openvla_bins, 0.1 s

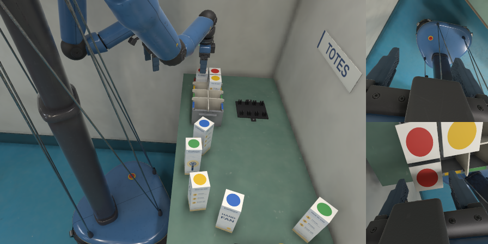R 96 -270 1168, -3 71 70, -6 70 -71, 74. L -148 -279 1144, -3 71 70, 45 64 -63, 94. Base. Camera 806, 3 -71 -70

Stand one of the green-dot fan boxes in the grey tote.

128 126 126 128 128 128 200 128 128 128 128 128 128 255 128 128 128
